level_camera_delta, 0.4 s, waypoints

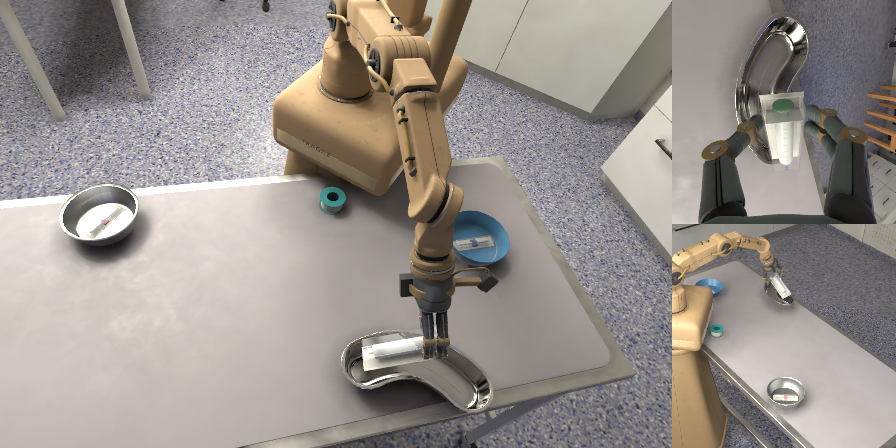R 206 604 248, 16 89 -42, -3 -42 -91, 40, tips 0 -27 122, 10 27 123, -10 27 123. Camera 1529, 8 80 60, 99 -11 0

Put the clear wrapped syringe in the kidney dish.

R503501496499496499486t500519494i500485496m500486497
